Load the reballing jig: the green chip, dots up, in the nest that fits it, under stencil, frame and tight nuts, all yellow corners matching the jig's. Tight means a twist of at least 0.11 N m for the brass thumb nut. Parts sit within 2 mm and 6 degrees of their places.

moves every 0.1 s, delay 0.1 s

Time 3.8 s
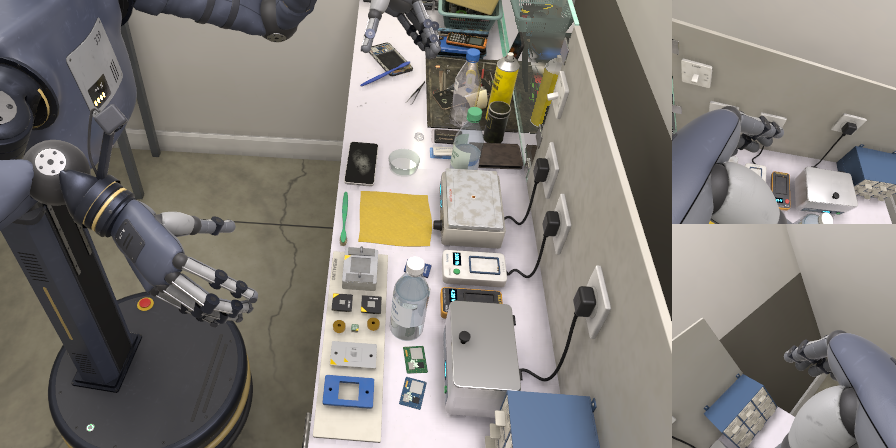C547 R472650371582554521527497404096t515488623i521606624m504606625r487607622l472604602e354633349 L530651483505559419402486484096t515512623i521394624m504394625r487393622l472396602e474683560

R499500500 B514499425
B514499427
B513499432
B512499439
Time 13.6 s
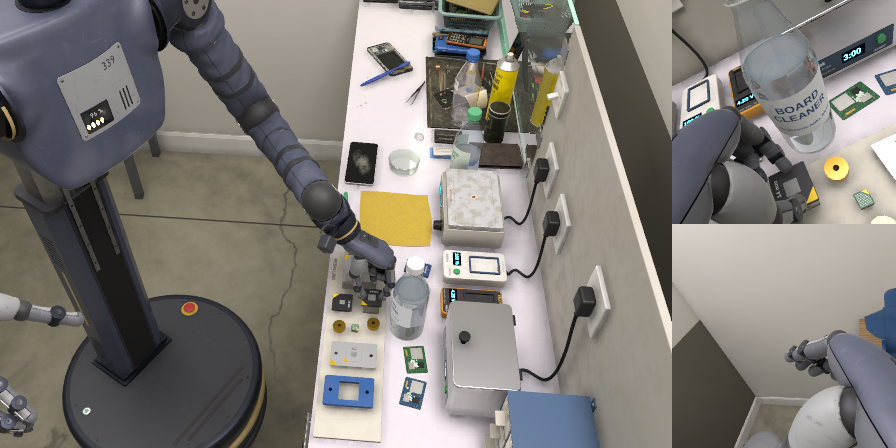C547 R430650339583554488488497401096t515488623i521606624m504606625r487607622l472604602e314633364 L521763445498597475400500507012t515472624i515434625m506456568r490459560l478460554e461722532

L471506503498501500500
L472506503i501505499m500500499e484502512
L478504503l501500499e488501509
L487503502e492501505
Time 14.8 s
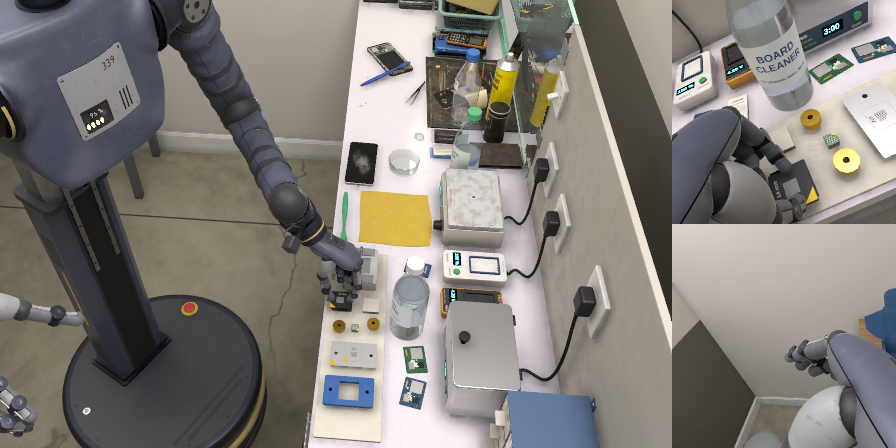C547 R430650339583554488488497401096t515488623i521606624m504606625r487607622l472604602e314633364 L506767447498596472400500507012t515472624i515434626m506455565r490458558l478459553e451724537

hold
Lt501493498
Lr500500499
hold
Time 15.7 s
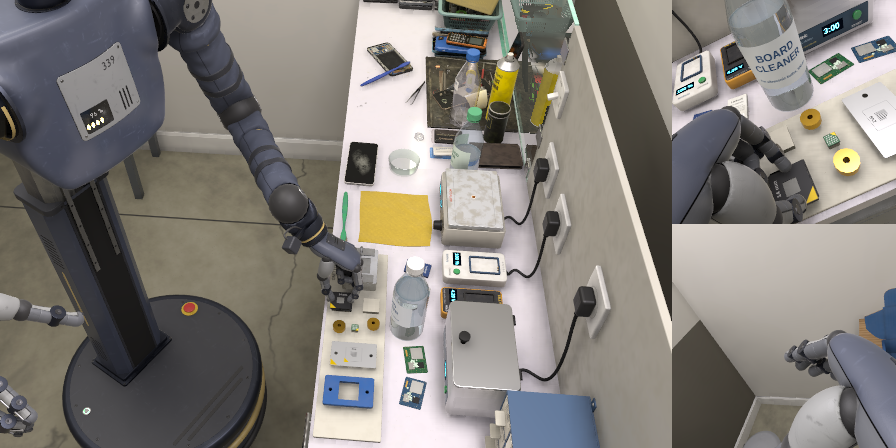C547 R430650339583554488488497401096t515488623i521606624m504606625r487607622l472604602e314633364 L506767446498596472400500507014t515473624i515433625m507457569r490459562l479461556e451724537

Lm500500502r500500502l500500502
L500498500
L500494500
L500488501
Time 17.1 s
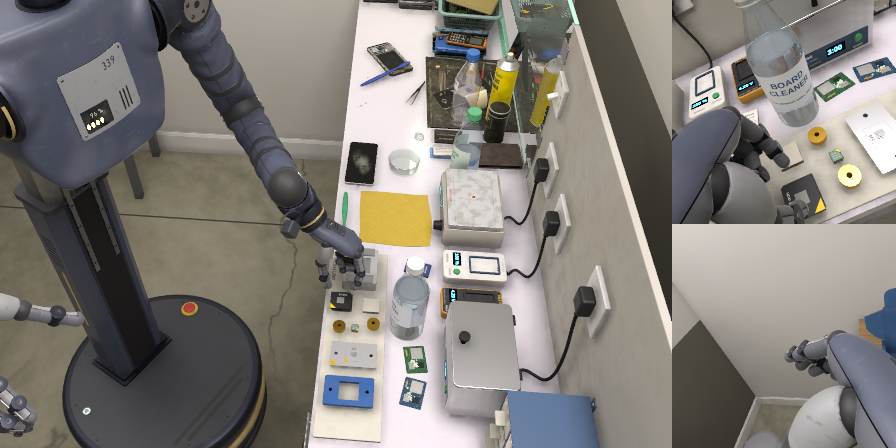C547 R430650339583554488488497401096t515488623i521606624m504606625r487607622l472604602e314633364 L506757446498596472400500507020t515477624i515428625m507457574r490460566l479461560e452723537

Lt500529499i500475499
Lt500525497i501477496
Lt500515497i501487497
hold
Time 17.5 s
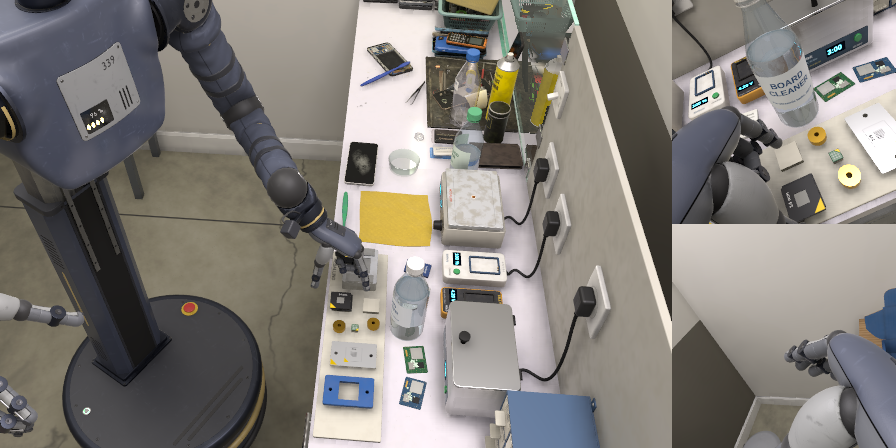C547 R430650339583554488488497401096t515488623i521606624m504606625r487607622l472604602e314633364 L506757446498596472400500507062t515506625i515400625m507457574r490460566l479461560e452723537

hold
hold
L498500499502505500500t500487502i500508502
L495500497504511499500t500484500i500512502
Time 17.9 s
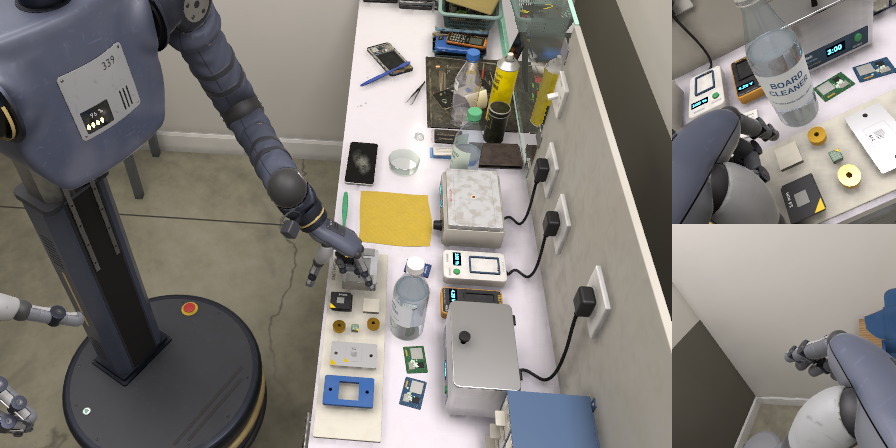C547 R430650339583554488488497401096t515488623i521606624m504606625r487607622l472604602e314633364 L506757446498596472400500508071t515511623i515394624m507457574r490460566l479461560e452723537

L492500494506516499500t500486498i500512501e517494505
L488500493507520498500t500490492i500511494e520492505
L486500492508523497500t501489485i500511489
L485500491508526497500t501490486i501512483
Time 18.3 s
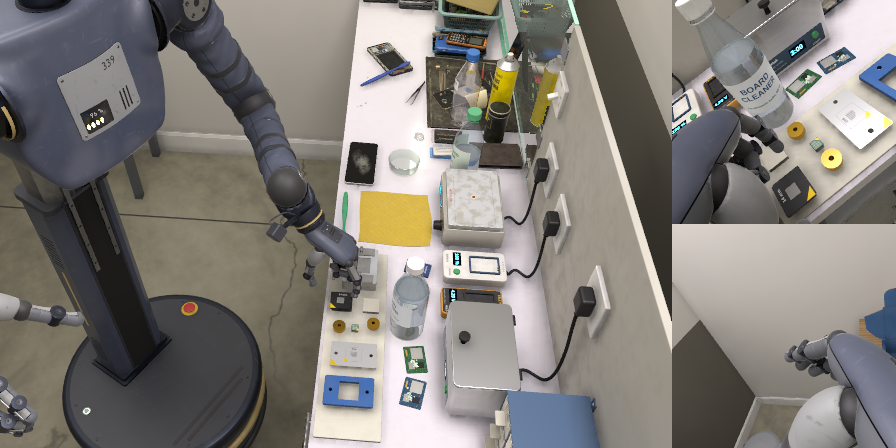C547 R430650339583554488488497401096t515488623i521606624m504606625r487607622l472604602e314633364 L501757444494598482406501533042t515492619i515413622m507457574r490460566l479461560e458721539

L487500491508527496500t501489490i501510488
L490500491508527495500t501486496i501510494
L494501491507527494500t501486499i501510499
L499501490506527493500t501492500i501512500
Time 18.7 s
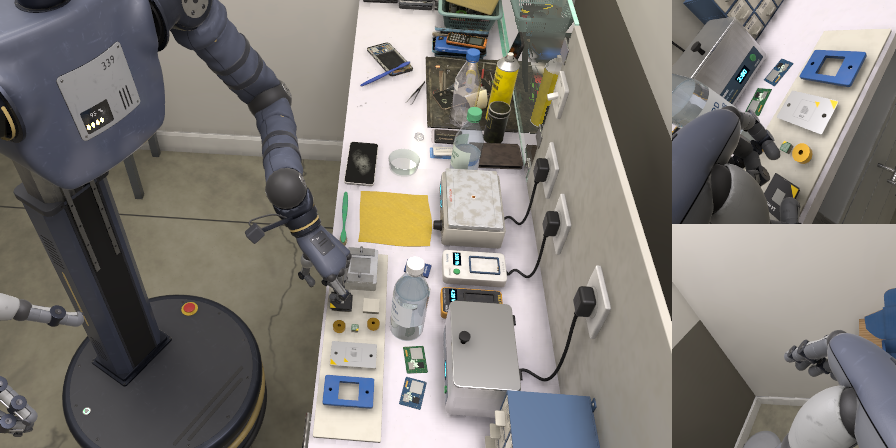C547 R430650339583554488488497401096t515488623i521606624m504606625r487607622l472604602e314633364 L496757441497600497426500567019t516476607i516427608m507457574r490460566l479461560e467717539

L505501490505526492500i501505500
L509501490505526492500t501499500i501505500
L514502490504527492500t500505499i501502499
L517503490503527491500t500500498i501508497m500500498r500500498l500499498
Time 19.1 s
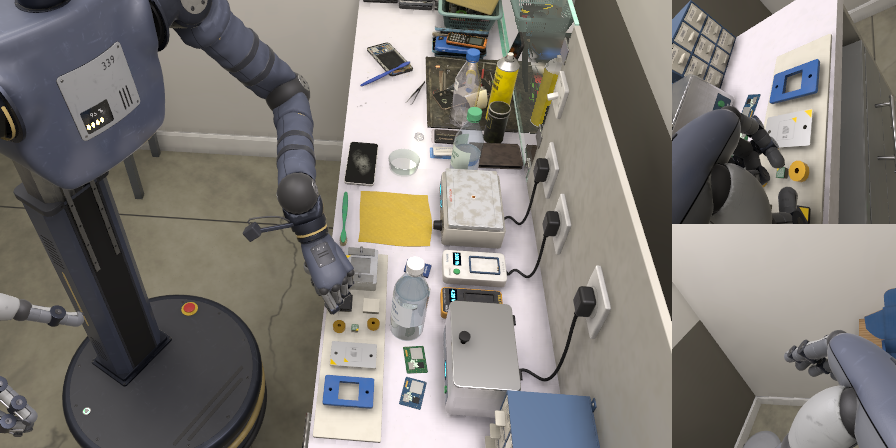C547 R430650339583554488488497401096t515488623i521606624m504606625r487607622l472604602e314633364 L499758436509599504458500591009t518470607i518436608m507457574r490460566l479461560e477712537

L520504491502526491500t500499500i500501500m500499500r499500500l500499500
L519505492501524492500t500495499i500504499m500500499r500500499l500500499
L516505495500520493500t500498500i499497501m500500502r500500501l500501501
L512505497500516494500t500499500
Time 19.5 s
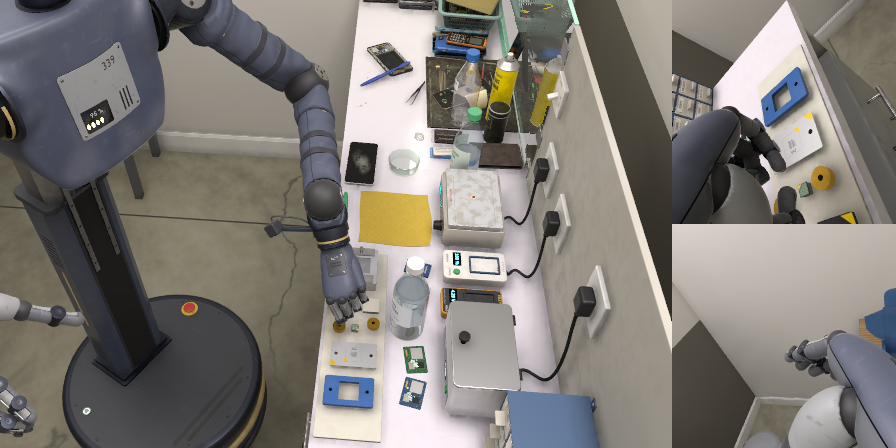C547 R430650339583554488488497401096t515488623i521606624m504606625r487607622l472604602e314633364 L508760433523597501494500600005t517469606i518440607m507457573r490460565l478461559e487705535

L507507498500510497500
L503509499499505499500
L500506499
hold
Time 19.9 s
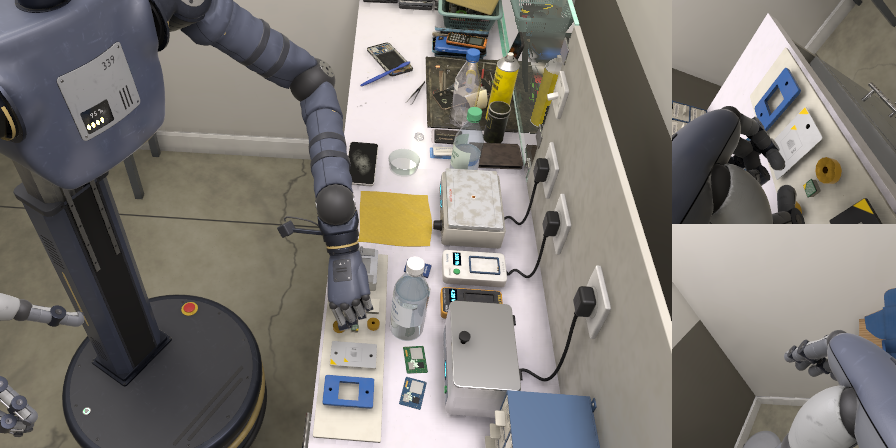C547 R430650339583554488488497401096t515488623i521606624m504606625r487607622l472604602e314633364 L511763432528596497508500600006t517468606i518437607m507457575r490460566l478461560e490702534

L500500500
hold
L501501500
L504507499
L507513498
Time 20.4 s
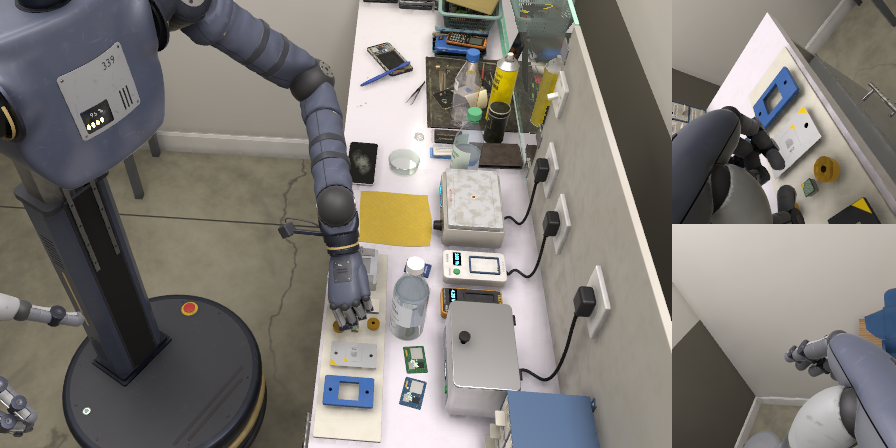C547 R430650339583554488488497401096t515488623i521606624m504606625r487607622l472604602e314633364 L511763432527596497508501600006t517469606i518437607m507457575r490460566l478461560e490702534

L507517499
L504518500
L501516500
L500511500
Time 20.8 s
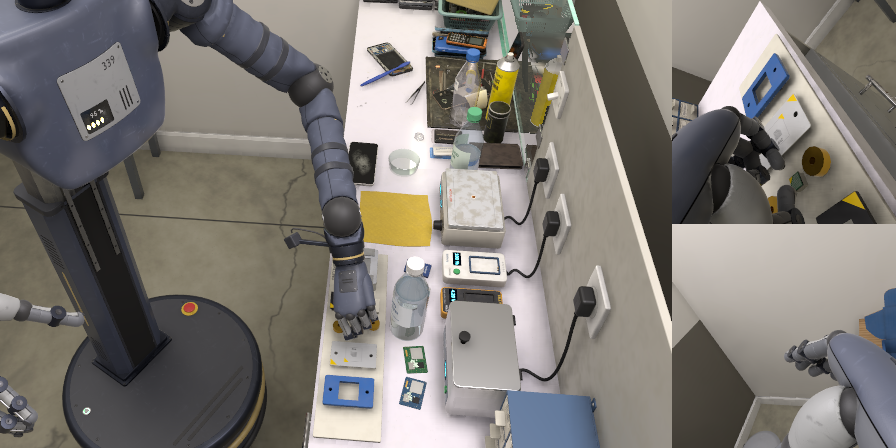C547 R430650339583554488488497401096t515488623i521606624m504606625r487607622l472604602e314633364 L513771431527596497508501600006t517469606i518437607m507457575r490460566l478461560e489703532

L500506500
L500503500
L499501500
hold
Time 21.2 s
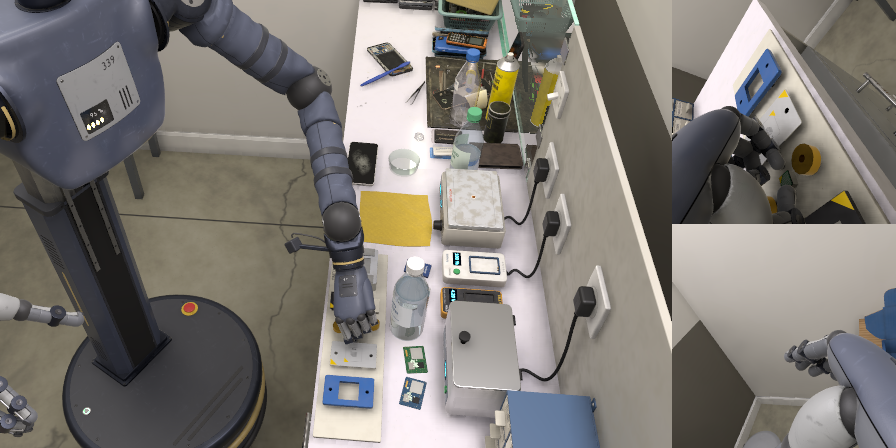C547 R430650339583554488488497401096t515488623i521606624m504606625r487607622l472604602e314633364 L513773431527596497508501600006t517469606i518437607m507457575r490460566l478461560e489704531

L500500500
hold
Lt500496500i500504500
Lt500495500
Li500505500
Lt500502500i500505500
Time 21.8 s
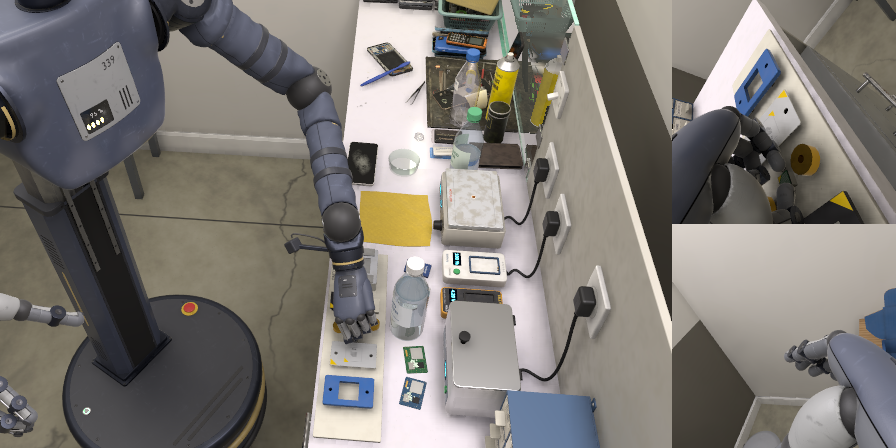C547 R430650339583554488488497401096t515488623i521606624m504606625r487607622l472604602e314633364 L513773431527596497508501600003t517466606i518440608m507457575r490460566l478461560e489704531

Lt500501499i500501499m500500499
Lm500500498r500500498l501499499
Lt500497499i500501499m500500497l501499498
Lr500500497
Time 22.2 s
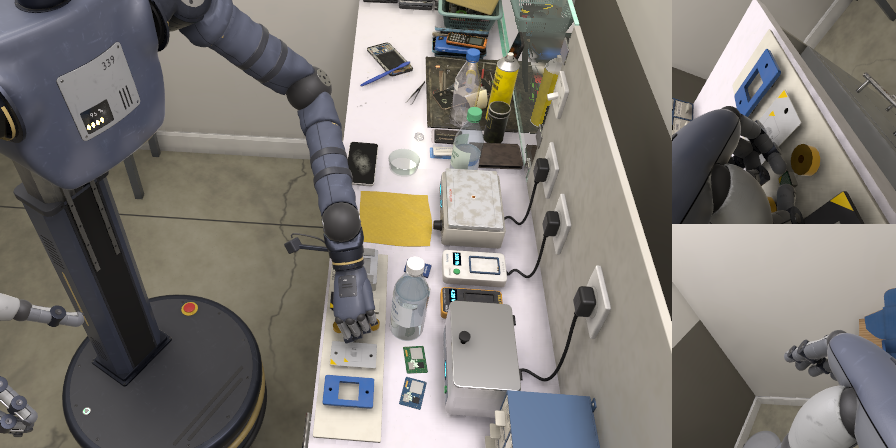C547 R430650339583554488488497401096t515488623i521606624m504606625r487607622l472604602e314633364 L513773431527596497508501600003t517467606i518442607m507457574r490460566l479461559e489704531

L500499501m500500498l500500498
hold
L500498500
L500496500
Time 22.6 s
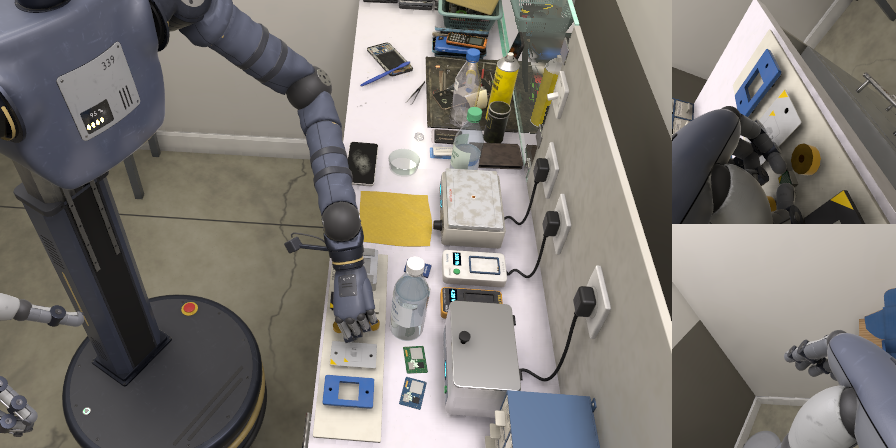C547 R430650339583554488488497401096t515488623i521606624m504606625r487607622l472604602e314633364 L513773431527596497508501600002t517467606i518442608m507457571r490460563l479461557e489704531

L500493500
L500489500
L500486500
L500491500
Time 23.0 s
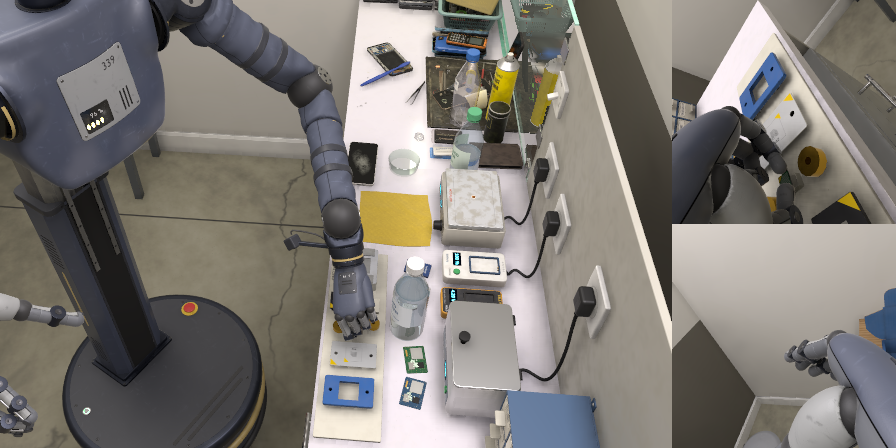C547 R430650339583554488488497401096t515488623i521606624m504606625r487607622l472604602e314633364 L513770431527596497508501600002t517467606i518442608m507457571r490460563l479461557e489704532

L500497500
hold
hold
L500497501501507500500
L499495503500515500500
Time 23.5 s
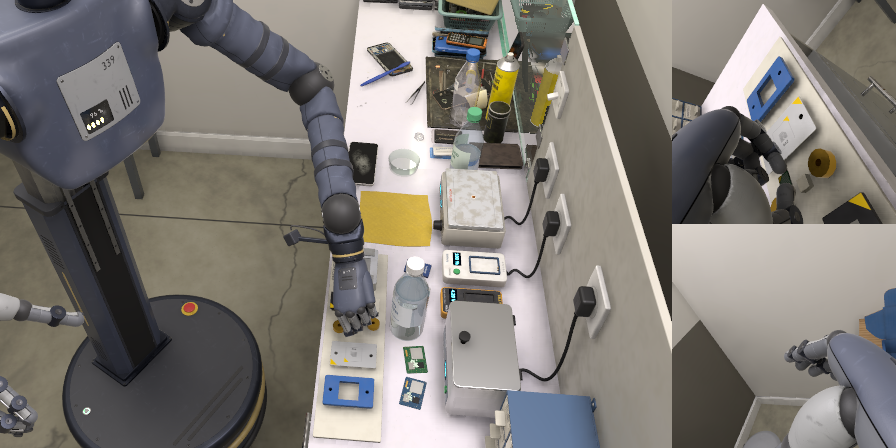C547 R430650339583554488488497401096t515488623i521606624m504606625r487607622l472604602e314633364 L513768431527596497508501600002t517467606i518442608m507457571r490460563l479461557e490703532

L498494507500523500500
L496496511500528500500
L495497513500531500500
L494499513500532501500
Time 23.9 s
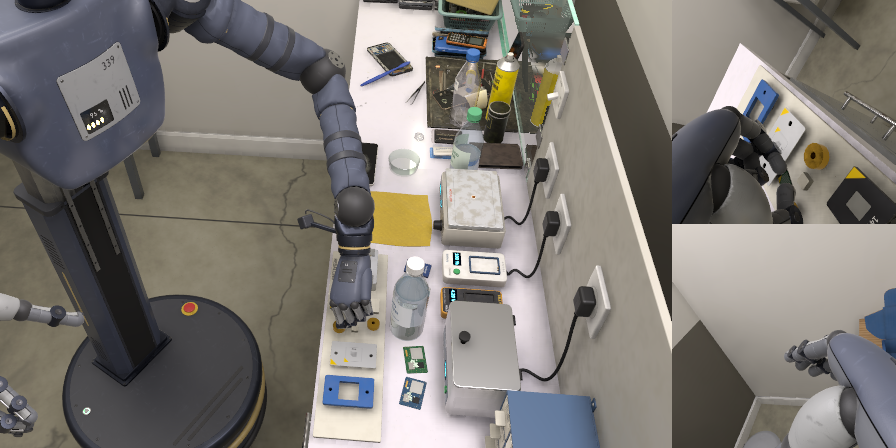C547 R430650339583554488488497401096t515488623i521606624m504606625r487607622l472604602e314633364 L512766434526596489538500593002t517467606i518442608m507457571r490460563l479461557e496695534

L494499513500532501500
L494499512500532501500
L494500512500532501500
L494501512500532500500
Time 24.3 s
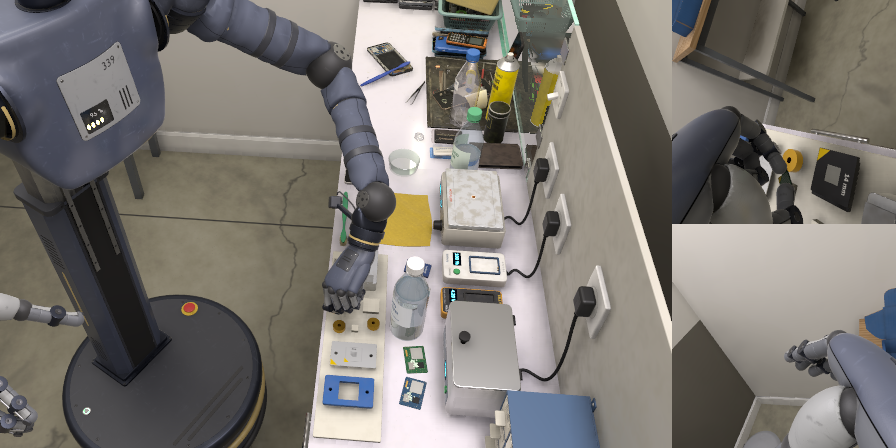C547 R430650339583554488488497401096t515488623i521606624m504606625r487607622l472604602e314633364 L509765439518596479576500565002t517467606i518442608m507457571r490460563l479461557e499692533

L495502513500532500500
L495502512500532500500
L496505510501529500500e505497479
L497507507501525500500
